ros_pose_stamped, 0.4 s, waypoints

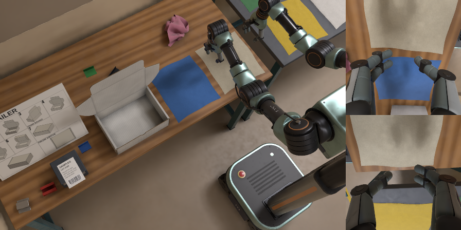R 638 -112 929, 0 11 -99, 100 1 0, 43, tips 0 -31 145, 12 30 147, -12 30 147. L 637 114 928, 0 -10 -99, -100 0 0, 43, tips 0 31 146, 12 -29 146, -12 -29 146. Base. Camera 8 862 2476, 28 -25 -93, -54 -84 6
right_pose: {position: {x: 0.6384, y: -0.1116, z: 0.9286}, orientation: {x: -0.704, y: -0.708, z: -0.038, w: 0.038}}
right_gripper: {position: 0.0435}
right_thumb: {thumb_x: 0.0000, thumb_y: -0.0310, thumb_z: 0.1455}
right_index: {index_x: 0.0115, index_y: 0.0295, index_z: 0.1467}
right_middle: {middle_x: -0.0115, middle_y: 0.0295, middle_z: 0.1467}
left_pose: {position: {x: 0.6372, y: 0.1141, z: 0.9279}, orientation: {x: 0.708, y: -0.704, z: 0.037, w: 0.037}}
left_gripper: {position: 0.0430}
left_thumb: {thumb_x: 0.0000, thumb_y: 0.0306, thumb_z: 0.1455}
left_index: {index_x: 0.0115, index_y: -0.0294, index_z: 0.1465}
left_middle: {middle_x: -0.0115, middle_y: -0.0294, middle_z: 0.1465}
base: {forward: 0.0000, left: 0.0000, turn_left: 0.000}

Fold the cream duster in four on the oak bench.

right_pose: {position: {x: 0.6198, y: -0.1102, z: 0.8519}, orientation: {x: -0.717, y: -0.697, z: -0.016, w: 0.015}}
right_gripper: {position: 0.0437}
right_thumb: {thumb_x: 0.0000, thumb_y: -0.0306, thumb_z: 0.1458}
right_index: {index_x: 0.0115, index_y: 0.0299, index_z: 0.1468}
right_middle: {middle_x: -0.0115, middle_y: 0.0299, middle_z: 0.1468}
left_pose: {position: {x: 0.6244, y: 0.1063, z: 0.8517}, orientation: {x: 0.700, y: -0.714, z: 0.015, w: 0.016}}
left_gripper: {position: 0.0432}
left_thumb: {thumb_x: 0.0000, thumb_y: 0.0306, thumb_z: 0.1456}
left_index: {index_x: 0.0115, index_y: -0.0298, index_z: 0.1465}
left_middle: {middle_x: -0.0115, middle_y: -0.0298, middle_z: 0.1465}
base: {forward: 0.0000, left: 0.0002, turn_left: 0.000}
